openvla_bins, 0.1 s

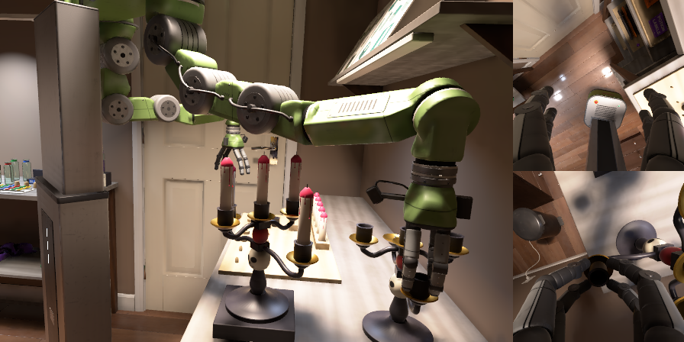R 251 164 543, -4 98 17, 38 -15 91, 22, tips 18 -19 147, 18 19 147, -18 20 146, -18 -19 147. L -104 -8 1500, -5 98 17, 77 14 -62, 126, tips 18 74 147, 18 -74 147, -18 -74 147, -18 74 147. Base. Camera 1217, 4 -98 -17

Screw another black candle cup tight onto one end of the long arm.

128 128 128 130 82 120 45 128 128 128 128 128 128 128 128 128 128 128 128 128 128 128 128 128 128 255 128 128 128 128 128 128 128 128 128 128 128 128 128 128 128
